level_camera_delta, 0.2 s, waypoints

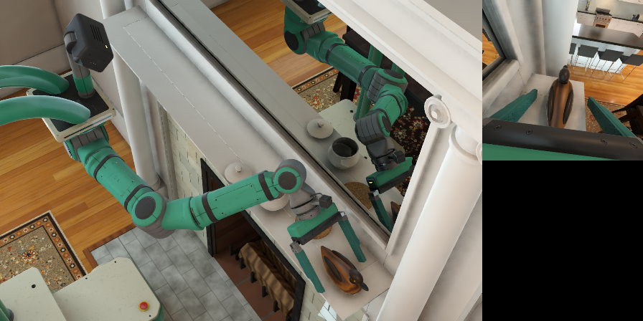R 245 1392 747, 47 64 -61, -80 0 -61, 128. Camera 1421, 0 78 62, 100 0 0

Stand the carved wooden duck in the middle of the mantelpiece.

R511502493499501499500
